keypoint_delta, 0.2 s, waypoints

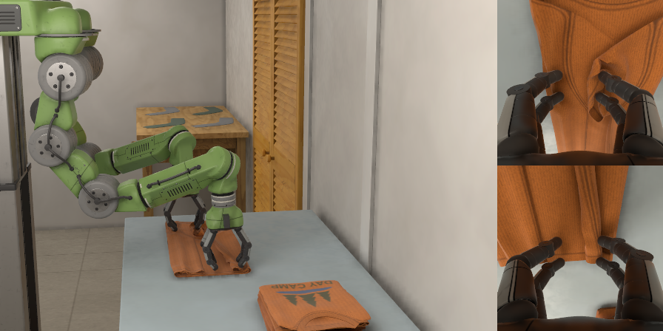R -56 617 1726, 5 100 1, 99 -5 15, 49, tips 18 -33 147, 18 33 147, -18 33 147, -18 -33 147. L -188 614 2041, 5 100 0, 99 -5 15, 50, tips 18 33 147, 18 -33 147, -18 -33 147, -18 33 147. Base. Camera 1425, 0 21 98, 100 0 0

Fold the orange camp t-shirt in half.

R501500500491499498500501500t500500500i500500500m500500500r500500500 L501500500500500501491498500t500500500i500500500m500500500r500500500
